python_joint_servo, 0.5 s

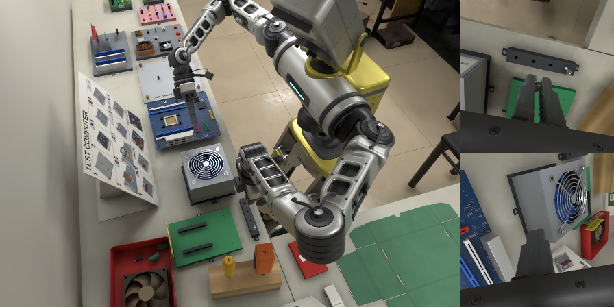R joints 75 84 -92 120 -58 51 -157, 349 -218 143, 7 70 -71, 8 70 71, 0. L joints 104 37 -117 133 86 -69 89, 292 118 113, 0 0 -100, 10 99 0, 8. Torso joints 420. Base. Camera 536 562 996, -23 -56 -80, -92 39 -1
right.servo_j([1.314, 1.468, -1.602, 2.091, -1.005, 0.888, -2.738])
right.gripper.move(0.000)
left.servo_j([1.816, 0.644, -2.038, 2.325, 1.498, -1.209, 1.545])
left.gripper.move(0.008)
torso.move(0.420)
base.move(0.000, 0.000, 0.000)

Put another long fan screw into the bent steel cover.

right.servo_j([1.316, 1.469, -1.600, 2.092, -1.004, 0.890, -2.737])
left.servo_j([1.841, 0.277, -1.848, 2.102, 1.703, -1.271, 1.665])
left.gripper.move(0.000)
